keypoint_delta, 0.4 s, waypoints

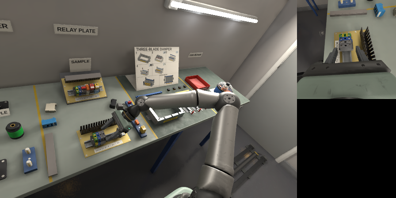R -32 641 449, -61 69 -38, -53 0 85, 59. Camera 696, 17 64 75, 96 -26 0

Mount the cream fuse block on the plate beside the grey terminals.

R423453535503510506507510518
